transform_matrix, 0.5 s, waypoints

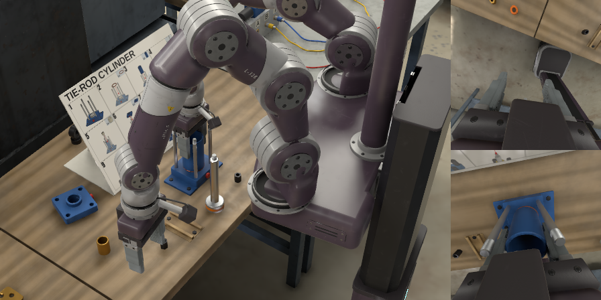R 422 -109 103, -1 0 -100, -15 -99 0, 59. L 251 381 300, 0 -1 -100, 1 -100 1, 66. Base. Camera -247 1064 1321, 32 -66 -67, -90 -44 0
right matrix: 0.988 -0.153 -0.009 0.422 -0.153 -0.988 -0.004 -0.109 -0.009 0.005 -1.000 0.103; gripper: 0.059
left matrix: 1.000 0.005 0.003 0.251 0.005 -1.000 -0.007 0.381 0.003 0.007 -1.000 0.300; gripper: 0.066
base: 0.000 0.000 0.000

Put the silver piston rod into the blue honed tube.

right matrix: 0.988 -0.154 -0.002 0.422 -0.154 -0.988 -0.001 -0.110 -0.002 0.001 -1.000 0.102; gripper: 0.070
